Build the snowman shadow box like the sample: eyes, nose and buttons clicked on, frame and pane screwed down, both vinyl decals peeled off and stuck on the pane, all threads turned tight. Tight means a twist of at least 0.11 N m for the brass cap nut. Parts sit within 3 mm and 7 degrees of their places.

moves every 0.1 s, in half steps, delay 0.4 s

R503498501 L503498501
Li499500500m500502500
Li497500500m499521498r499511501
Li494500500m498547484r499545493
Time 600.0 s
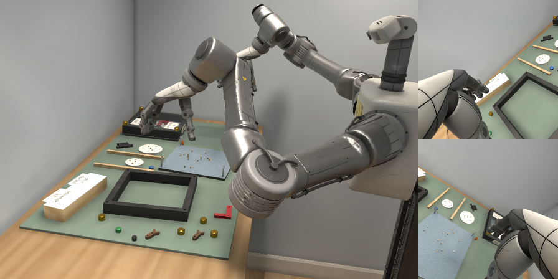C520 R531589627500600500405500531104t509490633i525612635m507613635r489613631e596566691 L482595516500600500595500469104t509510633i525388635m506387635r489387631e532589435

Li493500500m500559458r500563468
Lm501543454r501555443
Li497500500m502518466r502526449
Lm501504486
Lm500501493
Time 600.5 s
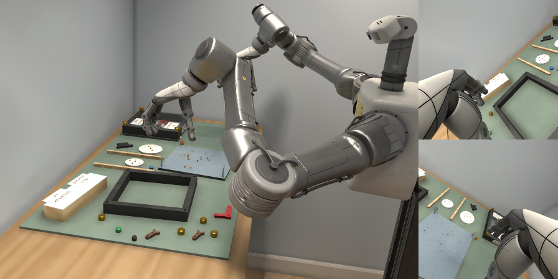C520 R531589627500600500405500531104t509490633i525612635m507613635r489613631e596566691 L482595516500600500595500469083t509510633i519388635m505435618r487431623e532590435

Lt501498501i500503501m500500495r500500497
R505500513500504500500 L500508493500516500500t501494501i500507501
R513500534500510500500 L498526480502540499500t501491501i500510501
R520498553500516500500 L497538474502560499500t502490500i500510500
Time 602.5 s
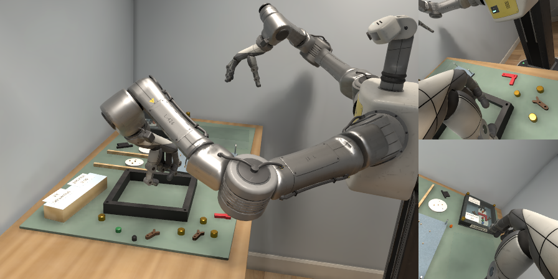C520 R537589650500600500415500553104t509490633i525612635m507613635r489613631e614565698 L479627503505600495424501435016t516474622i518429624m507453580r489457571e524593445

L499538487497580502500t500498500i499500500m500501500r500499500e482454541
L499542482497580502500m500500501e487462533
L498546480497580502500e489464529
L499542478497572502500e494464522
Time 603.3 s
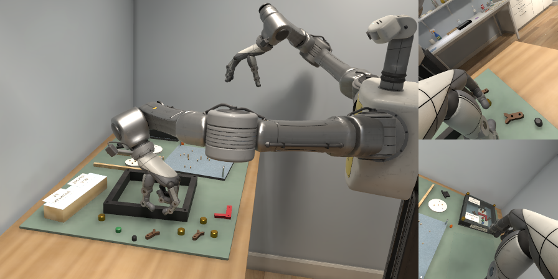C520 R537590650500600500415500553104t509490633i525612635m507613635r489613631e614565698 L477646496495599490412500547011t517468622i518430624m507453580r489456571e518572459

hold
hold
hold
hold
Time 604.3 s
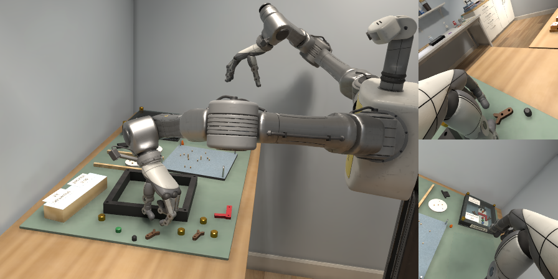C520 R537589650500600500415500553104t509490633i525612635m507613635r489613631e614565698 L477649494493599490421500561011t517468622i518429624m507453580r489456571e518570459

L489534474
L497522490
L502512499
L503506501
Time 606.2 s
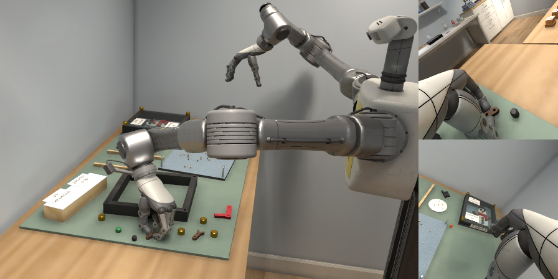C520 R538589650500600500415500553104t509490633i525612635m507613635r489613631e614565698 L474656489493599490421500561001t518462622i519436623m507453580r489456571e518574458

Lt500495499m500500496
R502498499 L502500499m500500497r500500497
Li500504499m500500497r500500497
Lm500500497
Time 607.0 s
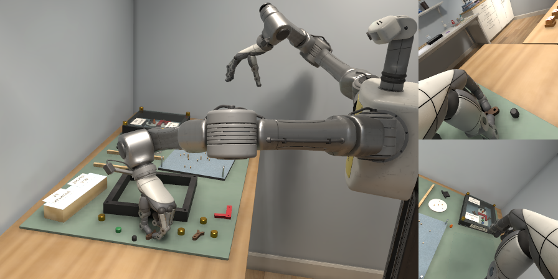C520 R538589650500600500415500553104t509490633i525612635m507613635r489613631e614565698 L474656489492599490421500561000t518460622i519437623m507453575r489456566e518574458

L503496501
R502498499500502500500 L503490501
L503482505500498500500
L505478509500492500500t500496499m500499499r500499500
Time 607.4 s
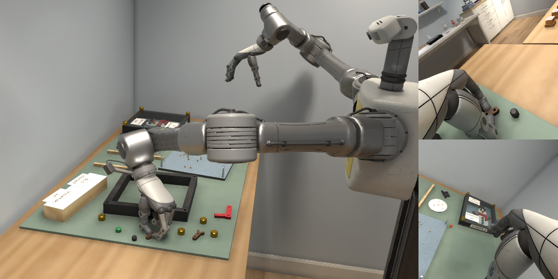C520 R538589650500600500415500553104t509490633i525612635m507613635r489613631e614565698 L474656489493599490421500561000t518460622i519437623m507453571r489455563e518578457

L507472519500482500500t500498500i501502499m500499500
L510464533500470500500t500498500m500500502r500500502
L518462554500454500500
L523462575500438500500i500503499m500500502r500501502
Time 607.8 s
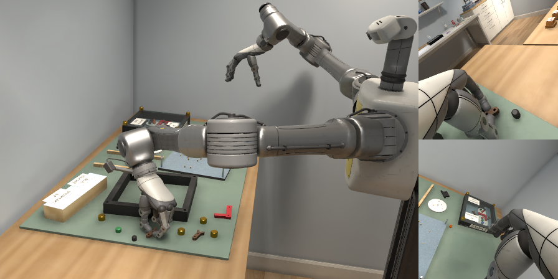C520 R537589650500600500415500553104t509490633i525612635m507613635r489613631e614565698 L474654490493599490420500560000t518460622i519437624m507453570r489455562e518577457

L526468584500426500500t500497499
L525474587502420499500t500496499i500504499m500500501
L526480584502420499500e496492514
L526484580502418499500t500495499i501505498m500500499r500500499e501488502
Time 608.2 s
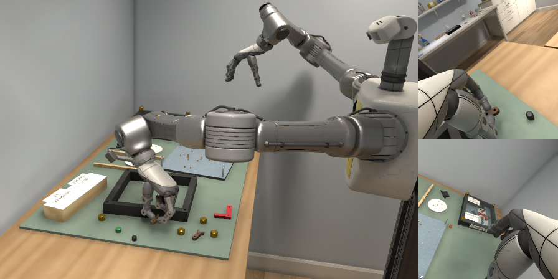C520 R537589649500600500415500553104t509490633i525612635m507613635r489613631e614565698 L477647499495599488406500535000t518460622i519437624m507453572r489455564e516574461

L524488576503418501500t500495498i501506497e506490487
L523490575503418501500t500495498m500499498r500499498e510490478
L523492572503416501500t500495498e513486471
L522492570503416501500t500495498m500500498e515482470
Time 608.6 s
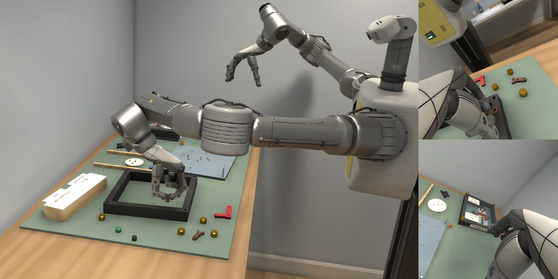C520 R537589650500600500415500553104t509490633i525612635m507613635r489613631e614565698 L483642518503599487403500476000t518460623i519437624m507453573r489455564e516572464

L522494570503418501500e518478471
L522496570504418502500e518470476
L523496568504418502500e517458485
L522496566504420502500e512444505
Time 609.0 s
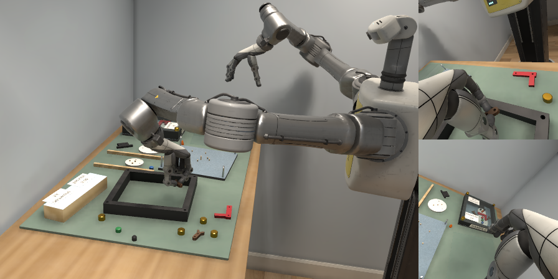C520 R537589650500600500415500553104t509490633i525612635m507613635r489613631e614565698 L488640535510599490436499423000t518460622i519437623m507452571r489454562e519568458

L520498558504430502500e509436520
L518498547504446502500
L515498538504456502500e502456531
L517500537501458502500e494500513
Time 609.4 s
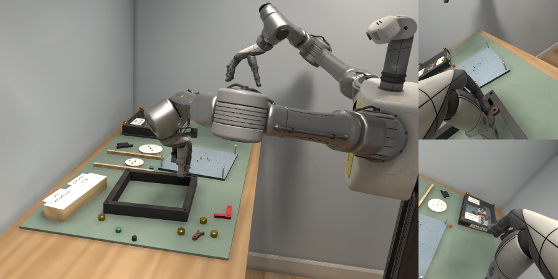C520 R538589650500600500415500553104t509490633i525612635m507613635r489613631e614565698 L492639551513599497492498400000t518460622i519437623m507452569r489454562e522558456

L523502544501450502500e479564496
L521504552501438502500e470590504
L519502561504430502500e465576539
L523502572504424502500
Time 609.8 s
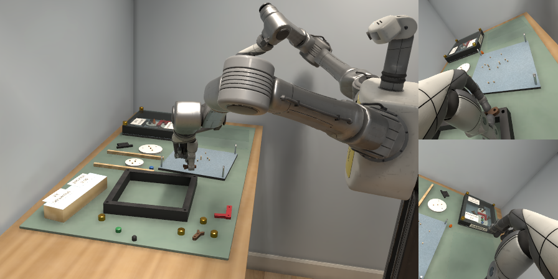C520 R538589650500600500415500553104t509490633i525612635m507613635r489613631e614565698 L495639561512599503533499406000t518460622i519437623m507452569r489454562e522549461

L528504581502420503500
L531508584502418503500e465532646
L532510586501418502500e477520664
L533514588499418503500e493518678
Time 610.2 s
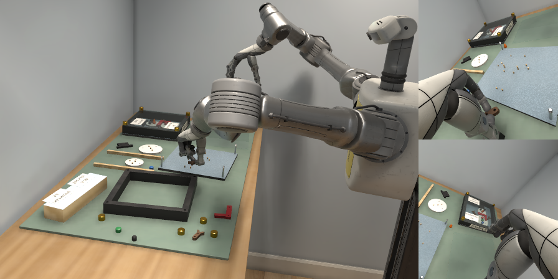C520 R537589649500600500415500553104t509490633i525612635m507613635r489613631e614565698 L499640573510599508573498432000t518460622i519437623m507452569r489454562e515564469

L532518586499424503500e509524675
L530522580499434503500e524520660
L526528564498448501500e529520629
L517530541498462501500e525526590
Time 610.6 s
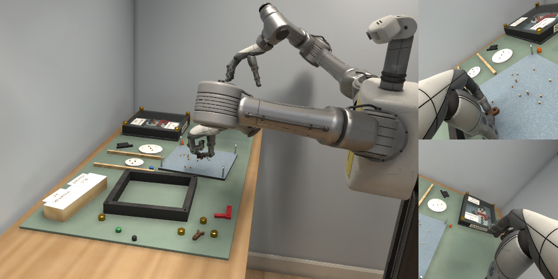C520 R537589650500600500415500553104t509490633i525612635m507613635r489613631e614565698 L505642592503599513599499487000t518460622i519437623m507452569r489454562e510570502

L510526522498474501500e517524553
L504514507501488502500
L503504501t500496499i501505498
L502498499t500497500i501504499m500500501
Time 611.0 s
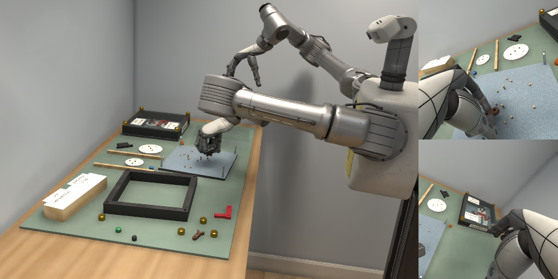C520 R538589650500600500415500553104t509490633i525612635m507613635r489613631e614565698 L510648608497599512594499533000t518460622i519437623m507452569r489454562e515574529

Lt500497500m500500502r500501501
Lt500497499m500500503r500501502
Lt500496498
hold
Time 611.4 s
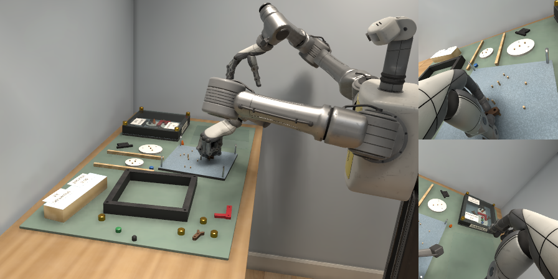C520 R537589650500600500415500553104t509490633i525612635m507613635r489613631e614565698 L510651610495599512591500541000t518460622i519437623m507452569r489454562e516576533

hold
R501498495 L501498495
hold
R500498496
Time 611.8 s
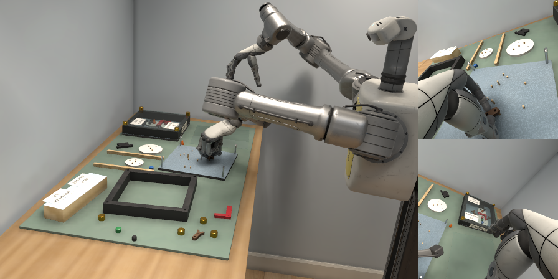C520 R538589650500600500415500553104t509490633i525612635m507613635r489613631e614565698 L510651610495599512591500541000t518461623i519437624m507452572r489455564e516576533

hold
hold
L500502500500498500500
L499504503
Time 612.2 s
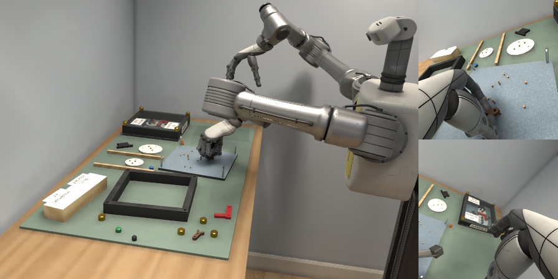C520 R537589649500600500415500553104t509490633i525612635m507613635r489613631e613565698 L510651610495599512591500541000t518461622i519437624m507452572r489455564e516576532

L501504502
L502504499
L501504497
L501504497
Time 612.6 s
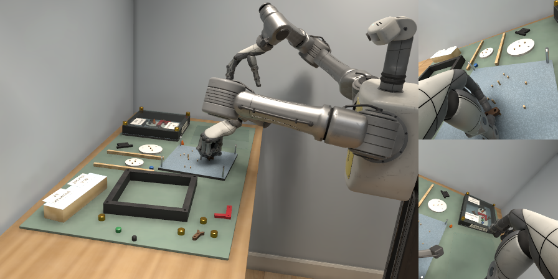C520 R537589649500600500415500553104t509490633i525612635m507613635r489613631e613565698 L510651610495599511591500541000t518460622i519437624m507452572r489455564e516577533

L501504497
L501504497
hold
hold
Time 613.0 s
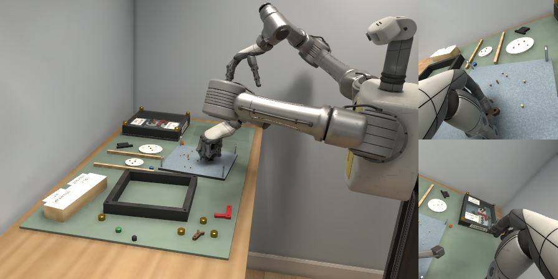C520 R537589649500600500415500553104t509490633i525612635m507613635r489613631e613565698 L510653611495599511591500541000t518460622i519437624m507452572r489455564e516577533

hold
R501498497500502500500 Lt500498500i500502499
L501496497t500499500i500501500
L501494497t500501500i500499500
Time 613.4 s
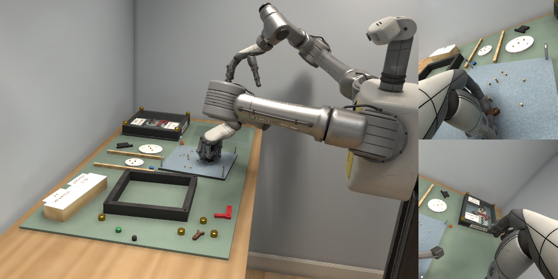C520 R537589649500600500415500553104t509490633i525612635m507613635r489613631e613565698 L510654611495599511591500541000t518460622i519437624m507452572r489455564e516578533

L501492497i500499500
L501486497t500501500i500499500
L501478497t500501500i500498500
L502466499t499504500i499497500m500500502r500501502
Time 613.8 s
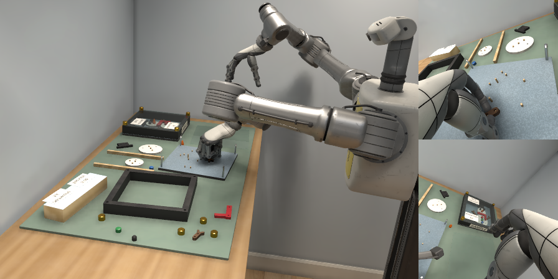C520 R537589650500600500416500554104t509490633i525612635m507613635r489613631e613565698 L510653611495599511591500541001t518461623i519437624m507452572r489455564e516578533

L501456495m500501505r500501504
L500464472500506500500m500501506r500501505
L498478445500512500500m500501504r500501504e483474443
L496488421500518500500m500500502r500500503
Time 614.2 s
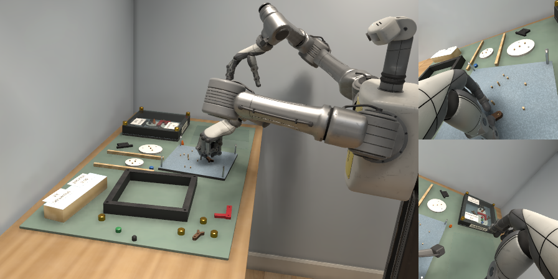C520 R537589649500600500416500554104t509490633i525612635m507613635r489613631e613565698 L510649611495599512591500541003t517463623i519435624m507452573r489455565e516575532

L495490404500524500500m500499502
R502498496 L494494390500532500500
L492496380499536498500e490486351
L492496375499540498500e504488340
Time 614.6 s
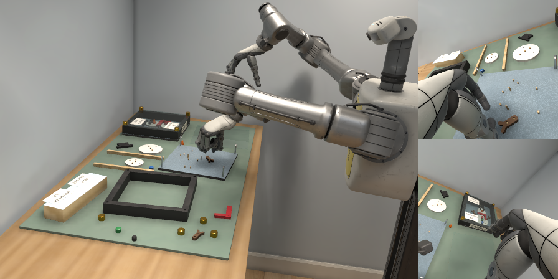C520 R537589650500600500416500554104t509490633i525612635m507613635r489613631e613565698 L509643600495599512594500533006t517466623i518433624m507454578r489457570e513570520

L492496375499544498500e521492330
L492500375499546498500e540496322
L493500377500544500500e559496324
L492500375500546500500e581492330
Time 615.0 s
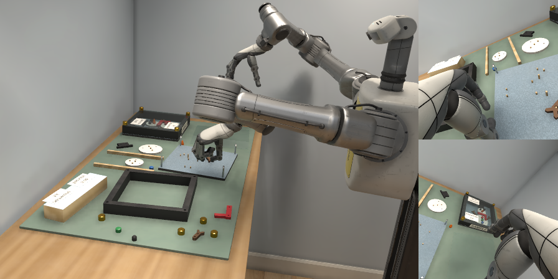C520 R537589649500600500416500554104t509490633i525612635m507613635r489613631e613565698 L508642575499599513600500507007t517466623i518433624m507453580r489456571e511567488

L493500377500546500500e598486343
L492502375499546498500e611480361
L490502376499544498500e615476384
L491504378502542499500e613476408
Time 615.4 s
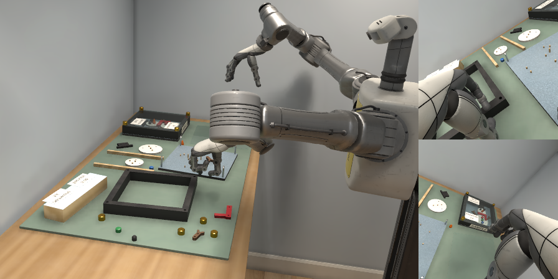C520 R537589649500600500416500554104t509490633i525612635m507613635r489613631e613565698 L506642548503599512596500472007t517466623i518433624m507453580r489456571e524565449

L491506381502540499500
L492506391500534500500
L492506403497530499500
L494508418497524499500
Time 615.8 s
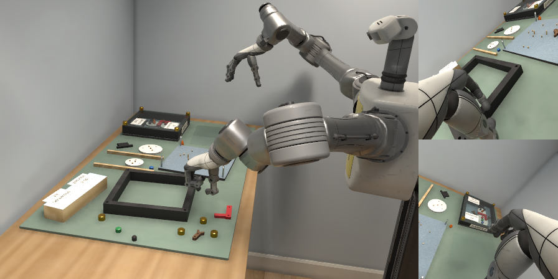C520 R537589649500600500416500554104t509490633i525612635m507613635r489613631e613565698 L505643521507599510581500441007t517466623i518433624m507453580r489456571e549560422

L497510432500518500500
L499512450498514501500
L500512468497510499500
L502508483
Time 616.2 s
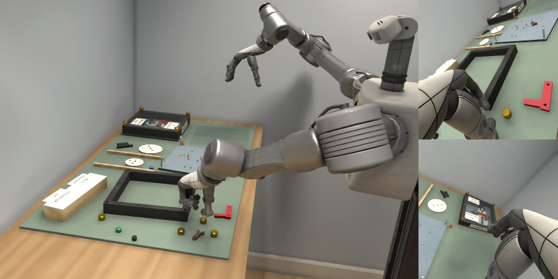C520 R537589649500600500416500554104t509490633i525612635m507613635r489613631e613565698 L503645499509599509565500424007t517466623i518433624m507453580r489456571e565557414

hold
hold
hold
R503498501
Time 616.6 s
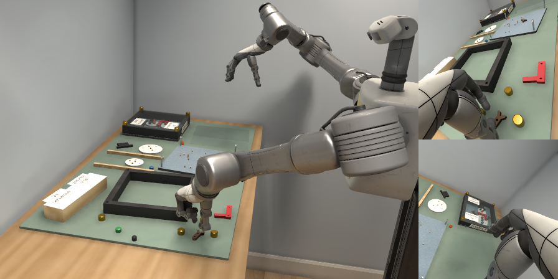C520 R537589649500600500416500554104t509490633i525612635m507613635r489613631e613565698 L503648490510599508560500420007t517466623i518433624m507453580r489456571e568557412

L501498502
R503498505 L502498503
hold
hold
hold
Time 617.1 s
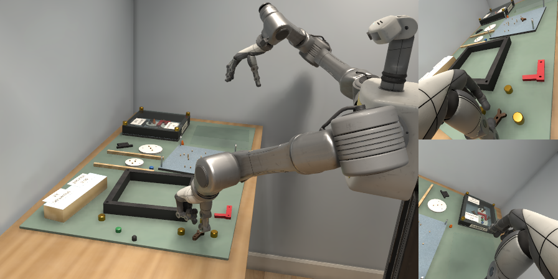C520 R537589649500600500416500554104t509490633i525612635m507613635r489613631e613565698 L503648490510599507560500420007t517466623i518433624m507453580r489456571e568557412

L502512503t501496500i501504500
L502522503t501494500i501506500
L503524501
L504522500t501494500i500506500
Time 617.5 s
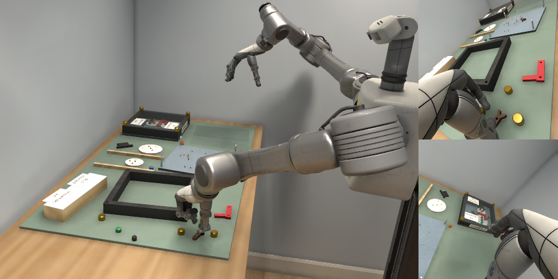C520 R537589650500600500416500554104t509490633i525612635m507613635r489613631e614565698 L503648491510599507560500420007t517466623i518433624m507453580r489456571e568557412

L503516501t501494500i500506500
L503512501t501494500i501506500
L503510501t501495498i501505498
L502510499t502484493i503514492m500500498r500500498
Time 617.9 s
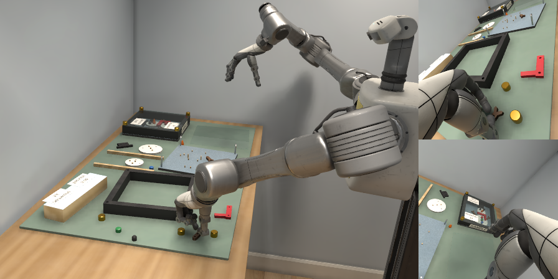C520 R537589650500600500416500554104t509490633i525612635m507613635r489613631e614565698 L503653491510599507560500420000t518460623i519439624m507453580r489456571e565558413

R502500499 L503510498500500500500t503473485i505524483m500500496r500500497
Lt505467480i507528477
L510508497t505468481i507527478m500500497r500500497
L519506496t504468482m500500497r500500497
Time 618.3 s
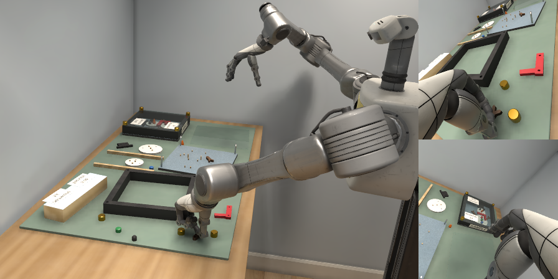C520 R538589650500600500416500554104t509490633i525612635m507613635r489613631e614565698 L503655492510599507560500420000t519456622i520445623m507453580r489456570e564558414

L525506495t504468482i506526479m500500497r500500497
L522506494t504468482m500500497r500499497
L516506495t504469482m500500497r500499497
Lt504469482i506527479m500500497r500499497
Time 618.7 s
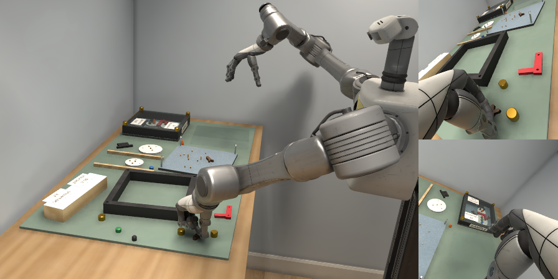C520 R537589650500600500416500554104t509490633i525612635m507613635r489613631e614565698 L504655491510599507560500420000t519455621i520446621m507452575r489456566e566559413

Lt504469482m500500497r500499497
Lt504469482m500500497
Lt504470483i506526480r500499499
L503502498t502479489i504518487m500500501r500500502
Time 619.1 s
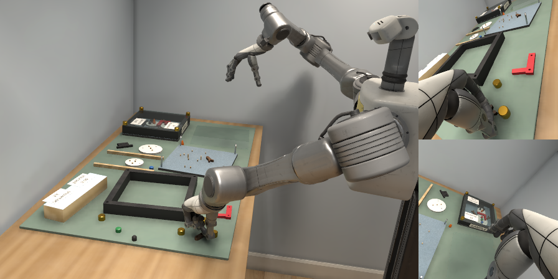C520 R538589650500600500416500554104t509490633i525612635m507613635r489613631e614565698 L507655491509599508560500420000t519455621i520446621m507452571r489455563e568559412

L503498498t499498498i500499498m499500505r500501506
L501488497t498512501i498486502m499499507r500500507
L501480497500496500500t498514501i498485502m500501506r500501506
L499478491500474500500m500500503r500501505
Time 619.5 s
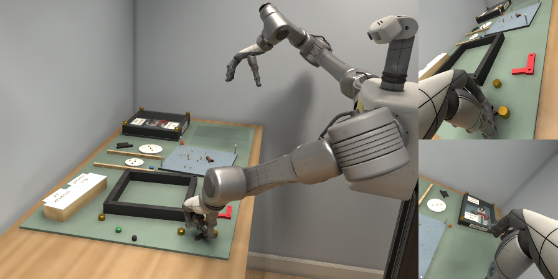C520 R538589650500600500416500554104t509490633i525612635m507613635r489613631e614565698 L507655491510599507560500420000t519455621i520446621m507452569r489454561e568559412

L495480484500452500500t499506501m500500502
L494482482501444502500m500500504r500501502
L493484483501450502500
L495490491501470502500m500500502
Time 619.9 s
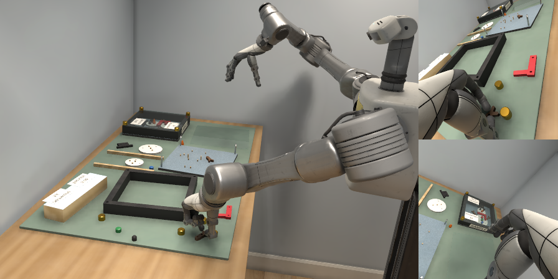C520 R537589650500600500416500554104t509490633i525612635m507613635r489613631e614565698 L507652490510599508566500425009t517467622i518431623m507453576r489456569e571559411

Lm500500501
hold
L503498501500500500500
hold
